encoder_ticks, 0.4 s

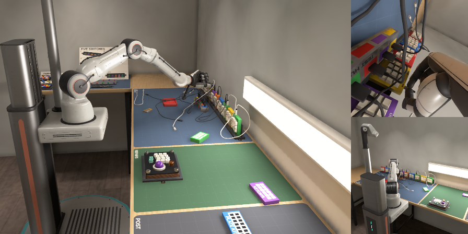R joints -34 61 67 -1 -33 -67, 862 521 121, 98 2 -21, -2 100 -1, 0, tips 24 54 155, 26 76 157, 10 64 89, -14 61 79, -32 60 72. Torso joints 498. Base. Camera 362 -1499 659, 11 93 -35, 99 -12 1
1656,2745,2807,2042,1675,1281,0,24,54,155,26,76,157,10,64,89,-14,61,79,-32,60,72,498,0,0,2048

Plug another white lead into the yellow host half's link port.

1655,2742,2810,2044,1674,1278,0,30,84,136,33,48,136,10,64,89,-14,61,79,-31,60,72,498,0,0,2048
